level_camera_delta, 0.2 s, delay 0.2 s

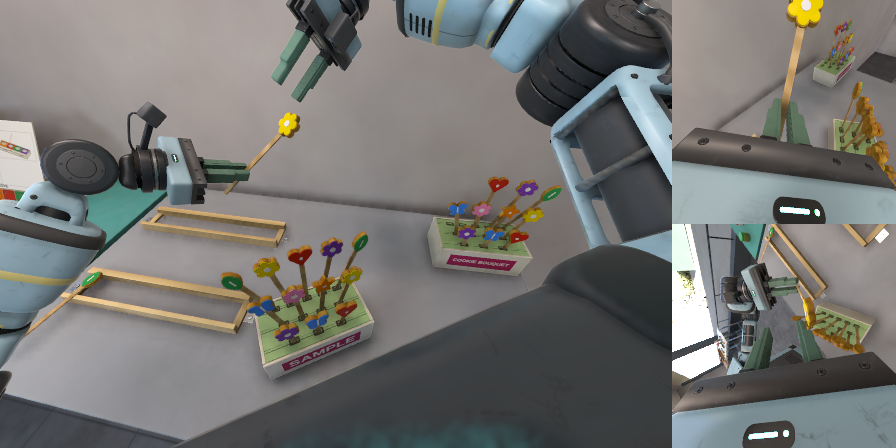R -72 105 430, -61 70 -36, 51 70 50, 34. L -180 246 404, 75 37 55, 48 28 -83, 9. Base. Head -21 43. Camera 575, 0 69 73, 100 0 0

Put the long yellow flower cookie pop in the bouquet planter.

R489538499 L491486489500500500499
